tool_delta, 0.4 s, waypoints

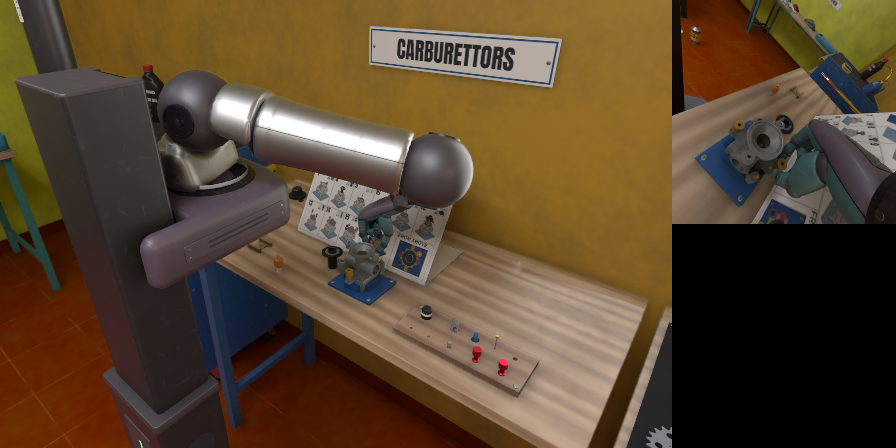R 78 573 921, 0 100 0, -90 0 43, 5, tips 15 31 124, 16 58 126, 6 45 63, -10 43 56, -22 41 51. Base. Camera 657, -1 48 87, 100 2 0

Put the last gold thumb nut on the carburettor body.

R499500503500500500495t502511497i501489497m500499500r500501500l501500501
